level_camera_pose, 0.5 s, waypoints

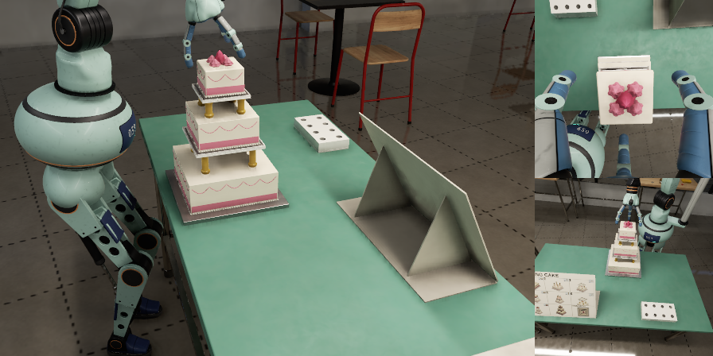R -116 374 1296, 29 95 10, -20 16 -97, 142, tips 0 -80 147, 69 40 147, -69 40 147. Base. Camera 779, 1 50 87, 100 -1 0
R471594574529595510480516403142t500500500i500500500m500500500 B500500500

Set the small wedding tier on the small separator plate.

R463584594529595492440511421142i501500500m500501500
